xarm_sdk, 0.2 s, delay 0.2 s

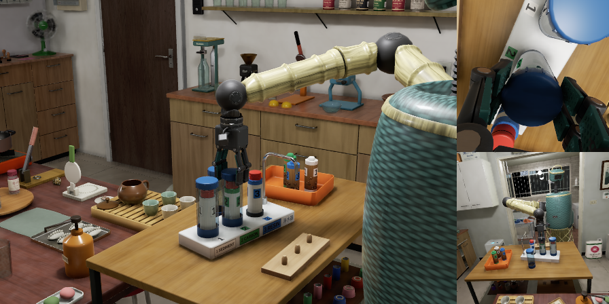R 724 -22 1079, 0 1 -100, 96 27 0, 60. Base. Camera -453 936 1616, 74 -60 -29, -63 -78 -1
arm.set_servo_cartesian([724.0, -22.3, 1078.5, 179.9, -0.6, 105.7])
arm.set_gripper_position(455)
base.move(0.0, 0.0, 0.0)

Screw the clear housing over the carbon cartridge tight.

arm.set_servo_cartesian([723.7, -25.1, 1078.1, 180.0, 0.4, 56.4])
arm.set_gripper_position(382)
